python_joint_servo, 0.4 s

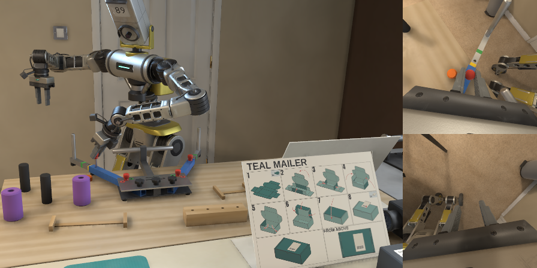R joints 58 74 -48 125 89 -104 33, 340 -310 213, 0 0 -100, 25 -97 0, 43. L joints 60 67 -82 117 89 -47 -33, 388 167 93, 15 -56 -82, -97 -25 -1, 20. Torso joints 419. Base. Camera 1321 1546 670, -72 -64 -28, -67 74 4
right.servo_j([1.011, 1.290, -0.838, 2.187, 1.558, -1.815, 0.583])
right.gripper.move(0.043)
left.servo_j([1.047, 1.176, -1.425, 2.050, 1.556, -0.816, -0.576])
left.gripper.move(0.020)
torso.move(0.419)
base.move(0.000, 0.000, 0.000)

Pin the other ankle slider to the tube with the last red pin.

left.servo_j([1.032, 1.160, -1.432, 2.036, 1.537, -0.801, -0.574])
left.gripper.move(0.000)
